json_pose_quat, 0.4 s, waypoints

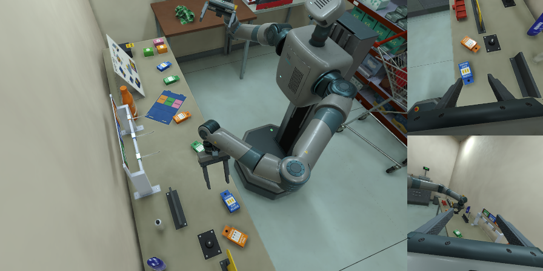R 412 -311 474, 56 83 -7, 81 -54 22, 128. L 635 323 123, 1 49 -87, 100 -3 0, 76. Base. Camera 839 711 1093, -19 -55 -81, -94 34 0
{"right": {"position": [0.412, -0.311, 0.474], "rotation": [0.249, -0.604, -0.413, -0.635], "gripper": 0.128}, "left": {"position": [0.635, 0.323, 0.123], "rotation": [0.177, -0.695, -0.673, -0.181], "gripper": 0.076}, "base": [0.000, 0.000, 0.000]}

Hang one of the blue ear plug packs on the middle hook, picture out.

{"right": {"position": [0.412, -0.310, 0.475], "rotation": [0.249, -0.604, -0.414, -0.634]}, "left": {"position": [0.595, 0.372, 0.049], "rotation": [0.211, -0.626, -0.729, -0.179]}}
